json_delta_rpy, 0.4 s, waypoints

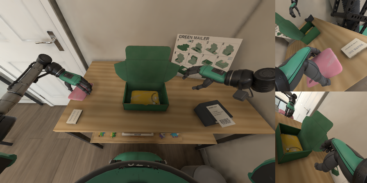R 456 -260 187, 32 29 -90, 66 61 43, 53, tips 15 13 124, 21 81 126, 4 81 126, -12 82 121, -27 84 110. L 487 371 65, -3 -1 -100, 14 99 -2, 96, tips 15 11 122, 21 -105 124, 4 -106 124, -12 -106 122, -28 -102 103. Base. Head 1 45. Camera 123 1 518, 63 1 -78, 1 -100 0

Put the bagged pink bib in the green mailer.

{"right": {"position": {"x": -0.5, "y": -0.2, "z": -0.3}, "grip": 0.55, "thumb": {"thumb_x": 0.0, "thumb_y": 0.1, "thumb_z": 0.0}, "ring": {"ring_x": 0.0, "ring_y": 0.1, "ring_z": 0.0}, "little": {"little_x": 0.1, "little_y": 0.0, "little_z": 0.0}}, "left": {"position": {"x": -22.3, "y": -27.5, "z": 23.8}, "rotation": {"roll": 0.0, "pitch": 0.1, "yaw": 9.2}, "grip": 0.90, "thumb": {"thumb_x": 0.0, "thumb_y": -21.0, "thumb_z": 4.0}, "index": {"index_x": -1.0, "index_y": 14.0, "index_z": 4.0}, "middle": {"middle_x": 0.0, "middle_y": 5.0, "middle_z": 1.0}, "ring": {"ring_x": 0.0, "ring_y": 2.8, "ring_z": 0.9}, "little": {"little_x": 0.0, "little_y": 2.0, "little_z": 1.0}}, "base": {"forward": 0.0, "left": -0.1, "turn_left": 0.0}, "head": {"pan": -0.1, "tilt": 0.0}}
